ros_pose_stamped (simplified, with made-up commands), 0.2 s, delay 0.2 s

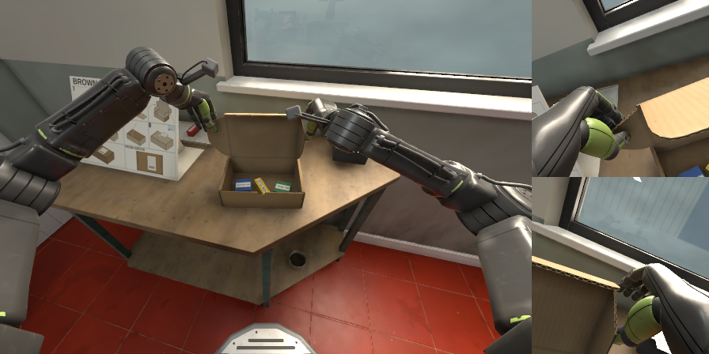R 606 -117 188, 56 20 -80, 83 -20 52, 56, tips 14 11 125, 21 82 126, 4 82 126, -12 83 121, -27 85 109. L 612 152 182, 8 -26 -96, -100 -7 -7, 0, tips 16 -38 123, 21 -50 124, 2 -49 124, -13 -48 122, -27 -49 109. Base. Head 0 44. Camera 106 1 461, 72 0 -69, 0 -100 0
right_pose: {position: {x: 0.6055, y: -0.1174, z: 0.1877}, orientation: {x: 0.719, y: 0.620, z: 0.292, w: 0.113}}
right_gripper: {position: 0.0561}
right_thumb: {thumb_x: 0.0138, thumb_y: 0.0110, thumb_z: 0.1250}
right_index: {index_x: 0.0211, index_y: 0.0818, index_z: 0.1258}
right_middle: {middle_x: 0.0044, middle_y: 0.0824, middle_z: 0.1255}
right_ring: {ring_x: -0.0122, ring_y: 0.0826, ring_z: 0.1214}
right_little: {little_x: -0.0273, little_y: 0.0852, little_z: 0.1092}
left_pose: {position: {x: 0.6124, y: 0.1522, z: 0.1819}, orientation: {x: 0.721, y: -0.680, z: 0.120, w: 0.067}}
left_gripper: {position: 0.0000}
left_thumb: {thumb_x: 0.0157, thumb_y: -0.0378, thumb_z: 0.1226}
left_index: {index_x: 0.0207, index_y: -0.0496, index_z: 0.1245}
left_middle: {middle_x: 0.0024, middle_y: -0.0489, middle_z: 0.1242}
left_ring: {ring_x: -0.0127, ring_y: -0.0477, ring_z: 0.1215}
left_little: {little_x: -0.0275, little_y: -0.0491, little_z: 0.1092}
base: {forward: 0.0000, left: 0.0000, turn_left: 0.000}
head: {pan: 0.000, tilt: 0.760}

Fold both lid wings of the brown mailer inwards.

right_pose: {position: {x: 0.6097, y: -0.1094, z: 0.1774}, orientation: {x: 0.663, y: 0.688, z: 0.288, w: -0.056}}
right_gripper: {position: 0.0558}
right_thumb: {thumb_x: 0.0170, thumb_y: 0.0111, thumb_z: 0.1251}
right_index: {index_x: 0.0211, index_y: 0.0820, index_z: 0.1258}
right_ring: {ring_x: -0.0122, ring_y: 0.0816, ring_z: 0.1214}
right_little: {little_x: -0.0273, little_y: 0.0842, little_z: 0.1093}
left_pose: {position: {x: 0.6121, y: 0.1512, z: 0.1821}, orientation: {x: 0.721, y: -0.679, z: 0.119, w: 0.067}}
left_thumb: {thumb_x: 0.0181, thumb_y: -0.0708, thumb_z: 0.1055}
left_index: {index_x: 0.0188, index_y: -0.0280, index_z: 0.1124}
left_middle: {middle_x: 0.0049, middle_y: -0.0418, middle_z: 0.1201}
left_ring: {ring_x: -0.0113, ring_y: -0.0419, ring_z: 0.1186}
left_little: {little_x: -0.0275, little_y: -0.0492, little_z: 0.1092}
base: {forward: 0.0002, left: 0.0000, turn_left: 0.000}
